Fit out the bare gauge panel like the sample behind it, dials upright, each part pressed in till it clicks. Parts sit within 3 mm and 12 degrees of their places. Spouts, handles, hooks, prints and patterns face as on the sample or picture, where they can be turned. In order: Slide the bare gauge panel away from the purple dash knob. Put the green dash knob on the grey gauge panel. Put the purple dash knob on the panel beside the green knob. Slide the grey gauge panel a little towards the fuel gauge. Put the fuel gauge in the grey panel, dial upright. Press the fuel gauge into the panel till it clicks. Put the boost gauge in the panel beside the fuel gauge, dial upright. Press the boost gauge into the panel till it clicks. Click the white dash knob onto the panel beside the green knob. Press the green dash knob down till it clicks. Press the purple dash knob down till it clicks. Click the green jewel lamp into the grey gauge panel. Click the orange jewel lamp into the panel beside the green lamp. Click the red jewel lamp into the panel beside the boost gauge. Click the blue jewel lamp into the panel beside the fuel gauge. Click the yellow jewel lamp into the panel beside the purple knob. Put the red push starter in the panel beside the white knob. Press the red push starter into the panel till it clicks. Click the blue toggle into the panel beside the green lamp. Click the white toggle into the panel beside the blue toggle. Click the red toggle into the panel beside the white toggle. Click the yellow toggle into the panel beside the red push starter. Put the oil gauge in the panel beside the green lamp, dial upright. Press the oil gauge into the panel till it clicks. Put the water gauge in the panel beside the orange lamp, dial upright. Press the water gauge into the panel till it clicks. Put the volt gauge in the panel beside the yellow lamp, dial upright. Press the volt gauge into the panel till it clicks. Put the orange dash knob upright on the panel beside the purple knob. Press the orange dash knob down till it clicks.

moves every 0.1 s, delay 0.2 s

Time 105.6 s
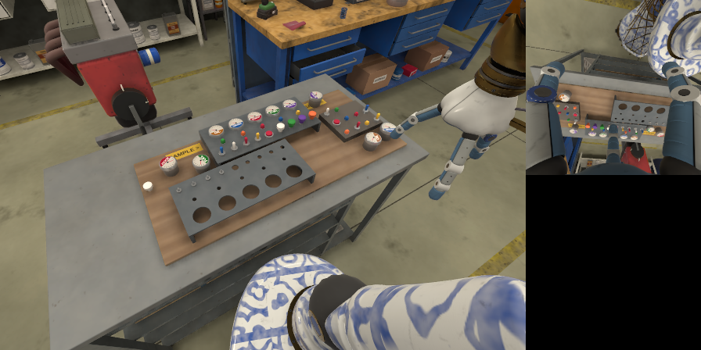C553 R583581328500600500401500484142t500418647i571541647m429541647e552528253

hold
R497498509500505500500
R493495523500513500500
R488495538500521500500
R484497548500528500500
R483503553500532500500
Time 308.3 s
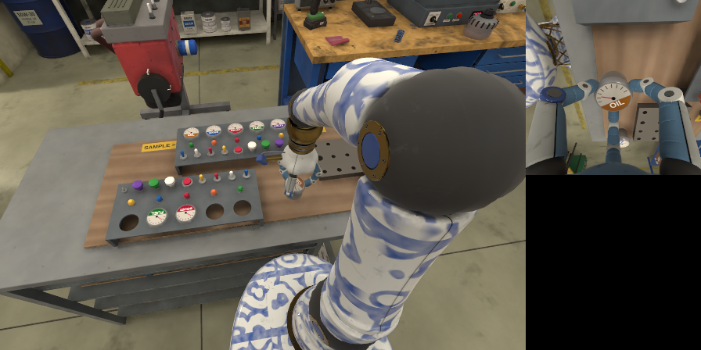C553 R516634347500600500521500598051t500467646i529517646m471517646e533526282

R445501487500473501500
R449504488499475501500
R456506490499478501500
R474506494500487501500
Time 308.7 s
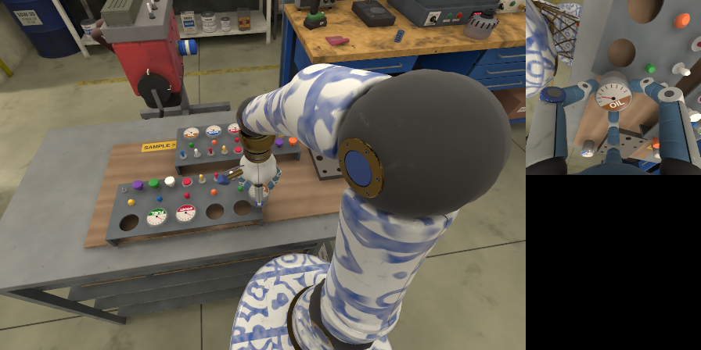C553 R493635342501600500482500598051t500467646i529517646m471517646e528527283

R491505497
R500503500
hold
hold
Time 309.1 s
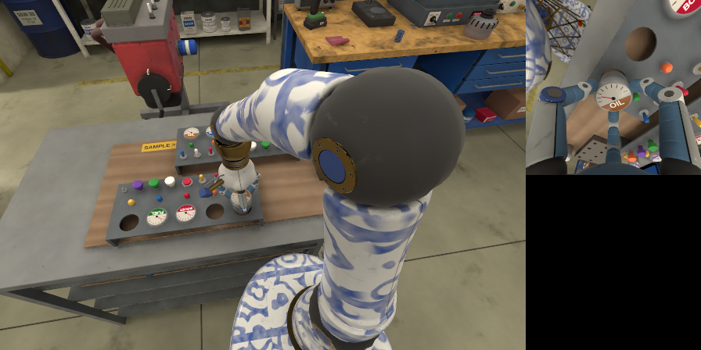C553 R489637340500600500475500597051t500467646i529517646m471517646e525528285

hold
R501500500500493500500
R501500500500484500500
R500500500500477500500
R500500500500474500500
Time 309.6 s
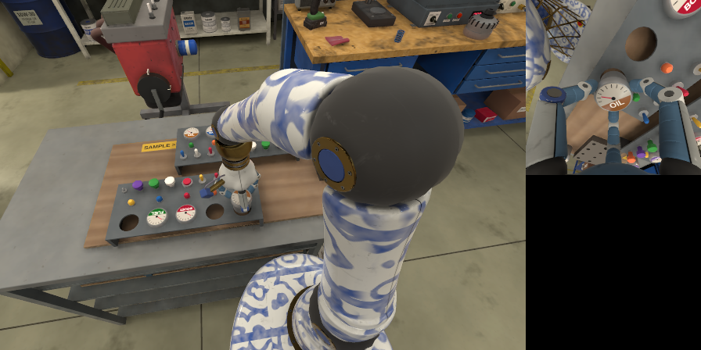C553 R489637341500600500464500593051t500467646i529517646m471517646e525528285

R500501500500477500500
R501501499500483500500
R501501500500490500500
R500500500
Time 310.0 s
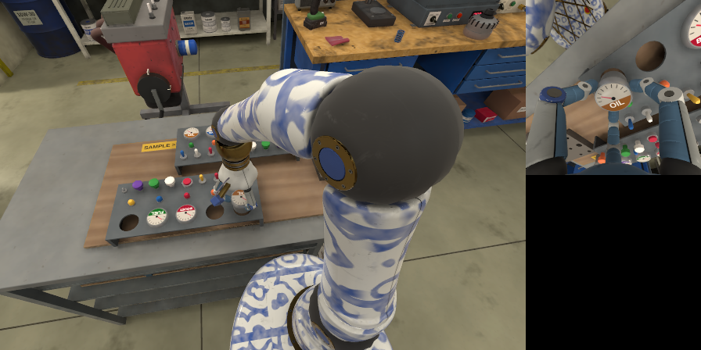C553 R489638340500600500437500578051t500467646i529517646m471517646e525528285

hold
hold
R500503500
R500508500
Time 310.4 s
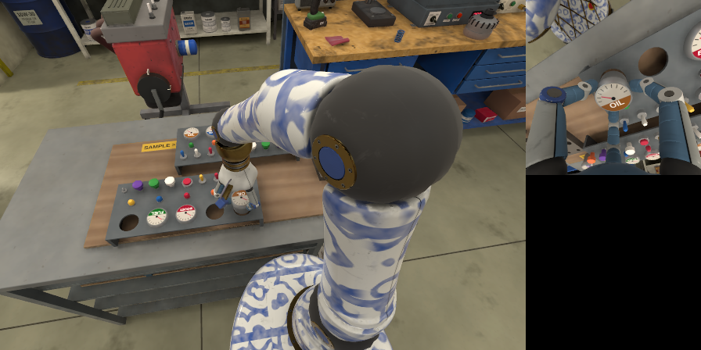C553 R489638340500600500433500574051t500467646i529517646m471517646e525528285

R500515499
R500518499
R500517500
R500512500
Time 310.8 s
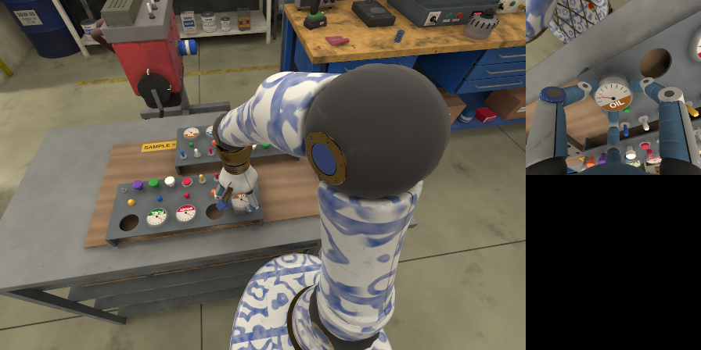C553 R489643340500600500433500574051t500467646i529517646m471517646e523529288

R500506500
hold
hold
Rt500513496i483490494m517489494
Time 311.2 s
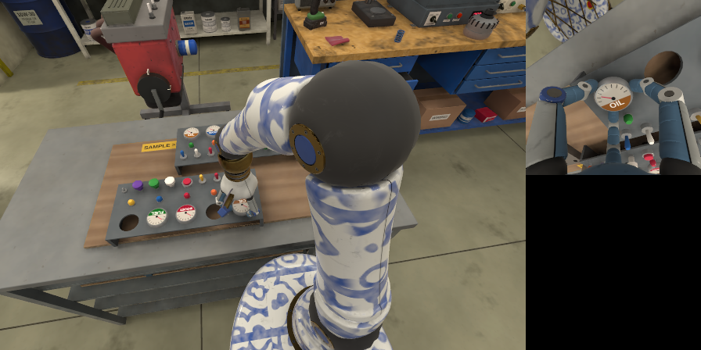C553 R489647340500600500433500574052t500466646i529517646m471517646e522529290

Rt500499500i499500500m501500500
Ri501500500m499500500
Rt500499500i501501500m499501500
Rt500499500i501501500m499501500
Rt500498500i502501500m498501500
Ri502501500
Rm498501500
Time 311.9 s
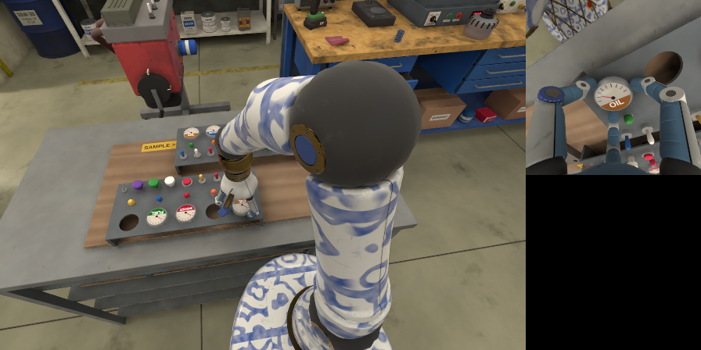C553 R489647340500600500433500574057t500464646i531518646m469519646e522529290

R500496500
R500488500i501501500
R500487500i501501500
R500493500t500499500
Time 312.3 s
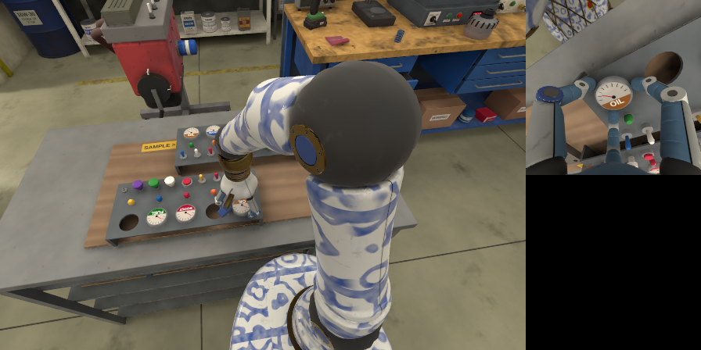C553 R489645340500600500433500574060t500462646i532519646m467519646e523529289

hold
hold
hold
Rt500505500i496497500m504497500
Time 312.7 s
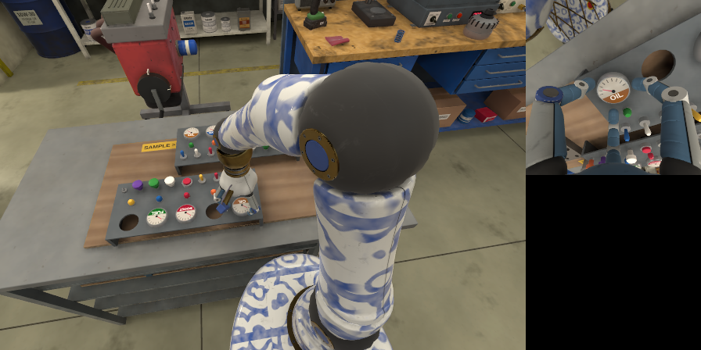C553 R489643340500600500433500574061t500462646i533520646m467519646e523529288

Rt500511500i491494500m509495500
Rt500511500i490494500m509494500
Rt500502500i497498500m503498500
Rt500510497i486492495m514492495
Rt500502500i498499500m503499500
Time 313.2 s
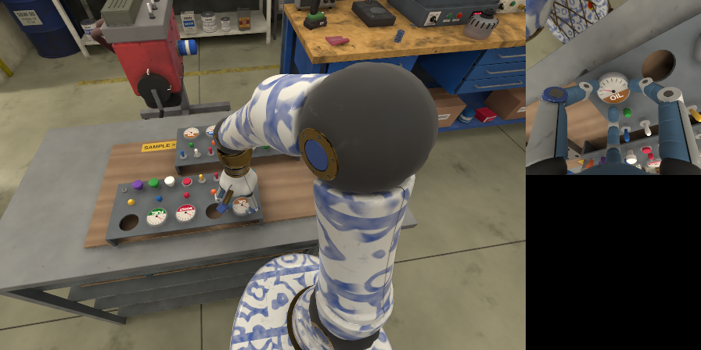C553 R489643340500600500433500574042t500472646i525514646m475514646e523529288

Rt500507498i492495497m508496497
Rt500514494i483490492m516491492
Rt500501500i499499500m501499500
Rt500494503i507504504m493504504
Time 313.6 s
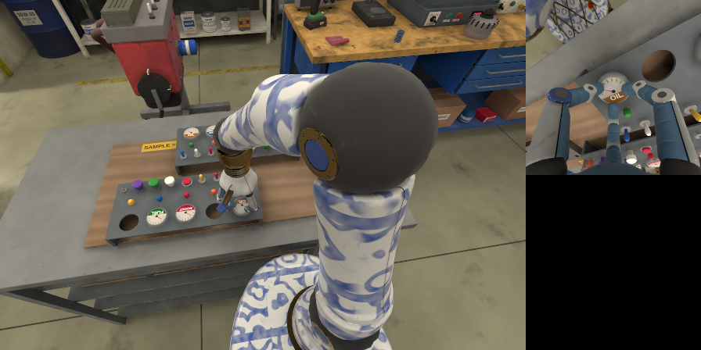C553 R489643340500600500433500574022t500480644i515509643m484509643e523529288

R500501500t500490505
hold
R500502500
R501505500
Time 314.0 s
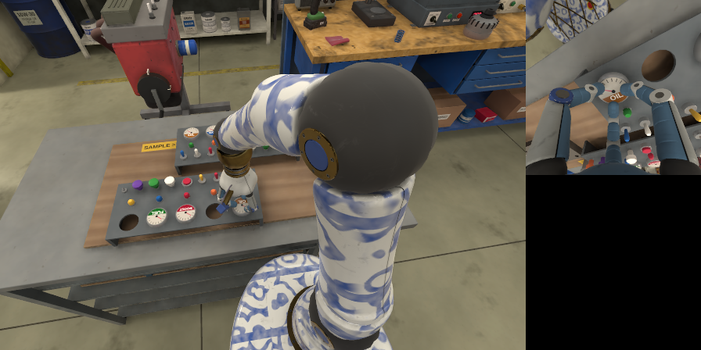C553 R489644340500600500433500574034t500474647i521512646m479513646e523529288

R501508500
R501511500499499500500
R501512499i501501501
Ri501501501
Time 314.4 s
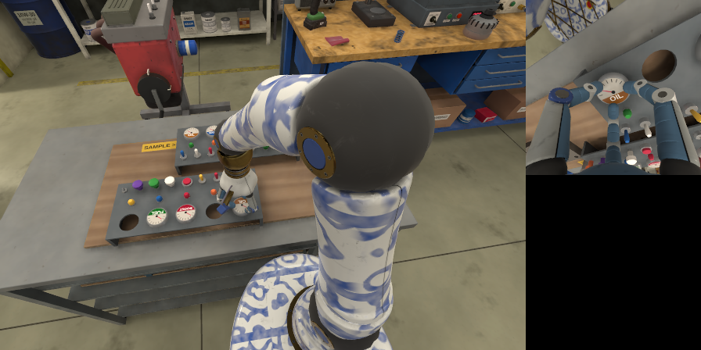C553 R489645341499600501433499574035t500474647i522512646m478513645e523529289

R501511499i501502502m499501502
Rt500504499i497499500m503499500
Rt500506498i495497499m505497499
R504505500t500504498i496498499m503498499
R509494502t500496500i503502501m497502501
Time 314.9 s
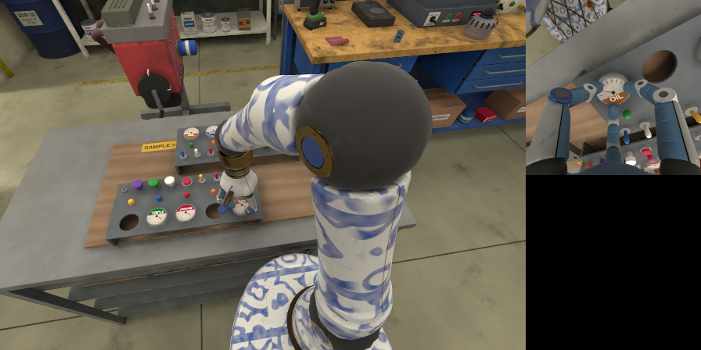C553 R489645341499600500432499574034t500475646i522513645m478513645e523529289

R523487506t500486501i511507502m488507502
R540486510t500483501i515509502m485509502
R550492512500499500500
R554496514
